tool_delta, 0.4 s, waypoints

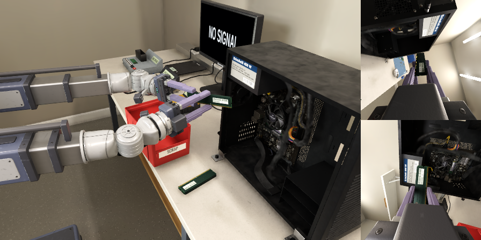R 67 347 646, 79 -12 60, 14 99 1, 32. L 30 352 682, 72 -10 -69, -14 -99 -1, 32. Camera 622, 0 53 85, 100 1 0

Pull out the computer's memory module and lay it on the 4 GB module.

R500500500499499500468 L500500499500500501518
